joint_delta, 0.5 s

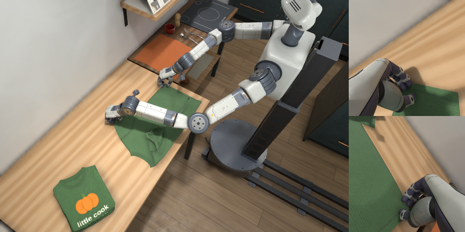R joints 77 -14 -96 62 -133 59 -121, 558 249 816, 2 1 -100, 87 50 2, 12, tips 15 32 124, 21 61 125, 4 58 125, -13 59 122, -28 62 109. L joints 45 52 -24 54 56 -56 -4, 649 595 816, 3 0 -100, -98 -21 -3, 15, tips 15 -31 124, 21 -61 125, 4 -60 125, -13 -58 122, -27 -63 109. Torso joints 633. Base. Camera 71 1080 1917, 24 -51 -83, -85 -52 7

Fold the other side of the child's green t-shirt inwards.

R497504496507495500507488t501508500i500492500m500491500r500489500l501490500 L490503502506502503502485t500493500i500508500m500509500r500510499l500508500 B500500500
